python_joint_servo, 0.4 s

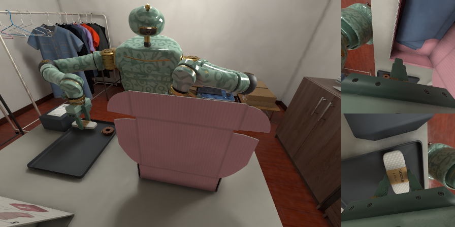R joints 98 58 -85 124 119 -110 11, 463 -240 793, 0 0 -100, -100 -1 0, 46. L joints 108 54 -76 116 138 -107 9, 490 185 904, 0 -27 -96, 100 1 0, 0. Torso joints 156. Base. Camera 991 282 1266, -83 -14 -54, -19 98 4
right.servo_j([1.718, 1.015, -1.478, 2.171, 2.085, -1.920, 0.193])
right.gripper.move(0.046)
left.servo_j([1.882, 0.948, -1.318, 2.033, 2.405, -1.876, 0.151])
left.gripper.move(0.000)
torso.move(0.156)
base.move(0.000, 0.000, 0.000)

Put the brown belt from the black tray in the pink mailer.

right.gripper.move(0.040)
left.servo_j([1.927, 0.687, -1.378, 2.055, 2.308, -1.803, 0.391])
left.gripper.move(0.040)
